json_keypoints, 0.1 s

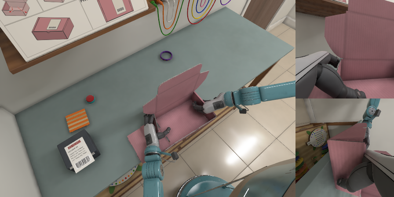R 476 -144 825, 72 -3 -69, 4 100 0, 5, tips 16 38 124, 21 57 123, 5 57 124. L 505 62 824, 32 -78 -54, -90 -8 -42, 84, tips 29 -2 125, 20 -101 125, 4 -101 125. Base. Camera 278 277 1547, 43 -29 -86, -58 -81 -2
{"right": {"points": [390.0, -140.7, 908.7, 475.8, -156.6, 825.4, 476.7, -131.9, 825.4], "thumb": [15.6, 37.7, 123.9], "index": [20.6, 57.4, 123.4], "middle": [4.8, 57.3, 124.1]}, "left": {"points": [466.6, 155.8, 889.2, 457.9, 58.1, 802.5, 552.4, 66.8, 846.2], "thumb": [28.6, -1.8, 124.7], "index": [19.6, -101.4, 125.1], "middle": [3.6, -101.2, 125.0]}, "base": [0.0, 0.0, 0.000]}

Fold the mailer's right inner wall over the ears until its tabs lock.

{"right": {"points": [396.8, -144.2, 893.8, 484.0, -156.0, 811.5, 484.4, -136.0, 811.6], "thumb": [17.5, 54.0, 117.8], "index": [20.3, 53.2, 121.4], "middle": [4.4, 54.8, 122.8]}, "left": {"points": [463.6, 148.1, 870.1, 463.1, 56.3, 780.8, 543.1, 60.4, 821.1], "thumb": [-9.4, -1.9, 120.2], "index": [22.8, -89.6, 128.5], "middle": [3.6, -101.0, 125.0]}, "base": [0.1, 0.1, 0.000]}
